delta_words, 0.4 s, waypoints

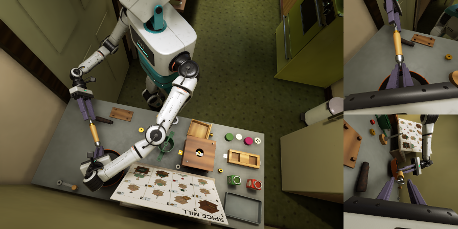R -397 910 336, 36 21 -91, -25 -92 -31, 46. L -334 953 177, -25 74 62, 93 0 37, 11. Base. Camera 1866, 5 93 37, 100 -5 0

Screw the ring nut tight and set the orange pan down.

R right 1 close 46 L up 2 tipaway 0 close 11 B500500500
